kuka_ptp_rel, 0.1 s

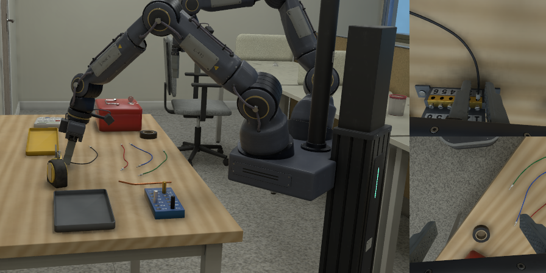R joints -26 37 17 79 -26 80 49, 445 24 1053, 0 0 -100, 0 100 0, 110. L joints 20 43 -8 82 -31 36 42, 542 459 825, 18 18 -97, -73 68 0, 18. Torso joints 495. Camera -677 1530 1309, 55 -80 -24, -82 -58 5

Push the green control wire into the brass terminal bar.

; hold
